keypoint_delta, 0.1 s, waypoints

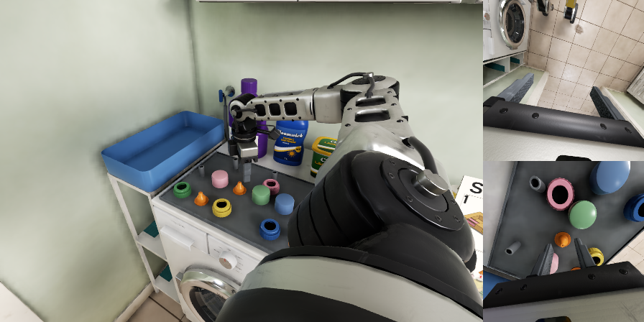R 9 433 568, 1 100 0, 25 0 -97, 42. L -365 63 -60, 0 100 0, -45 0 -89, 110. Base. Head -63 34. Camera 514, 0 56 83, 100 0 0

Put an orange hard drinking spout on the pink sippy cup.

R489502503498500500499500500 L500500500 B500500500 E502500
